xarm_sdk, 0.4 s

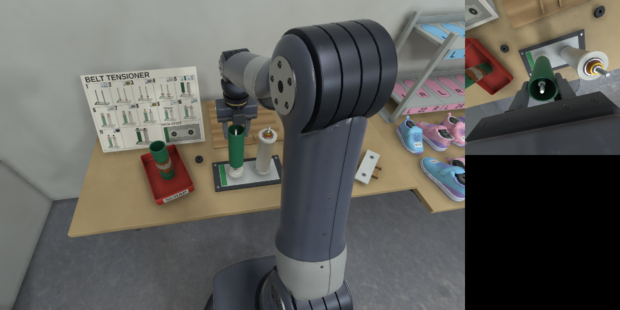R 504 63 224, 0 -1 -100, 1 -100 1, 52. Base. Head -8 51. Camera 17 143 729, 62 -9 -78, -14 -99 0
arm.set_servo_cartesian([504.0, 62.6, 223.5, 179.4, 0.3, 0.7])
arm.set_gripper_position(403)
base.move(0.0, 0.0, 0.0)
head.move(-8.0, 51.0)

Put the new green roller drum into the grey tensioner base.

arm.set_servo_cartesian([503.5, 63.4, 200.2, 179.4, 0.3, 0.7])
arm.set_gripper_position(310)
base.move(0.0, 0.1, 0.0)
head.move(-8.1, 50.9)
